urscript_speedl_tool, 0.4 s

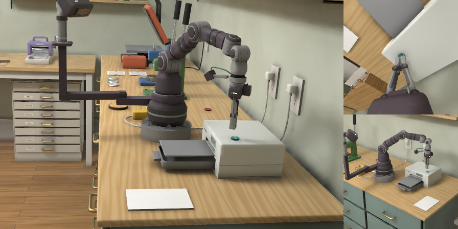R 186 356 1165, 0 100 0, 33 0 95, 0. Camera 502, 2 28 96, 100 -5 0

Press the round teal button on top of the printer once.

speedl(in_tool([-0.003, 0.001, 0.011, 0.00, 0.00, -0.06]), a=5)
rq_move(255)
